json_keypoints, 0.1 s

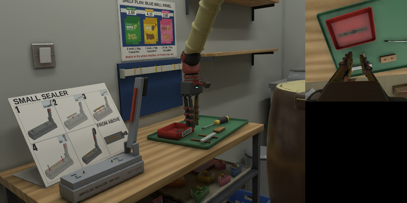R 703 -19 77, -1 0 -100, 31 -95 0, 25. Camera -318 636 380, 90 -41 -17, -42 -90 -5
{"arm": {"points": [704.8, -19.5, 197.2, 696.6, 2.0, 77.3, 710.4, -40.8, 77.2]}}

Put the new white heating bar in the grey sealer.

{"arm": {"points": [694.4, -23.1, 198.1, 682.7, -3.3, 78.2, 703.4, -43.3, 78.0]}}
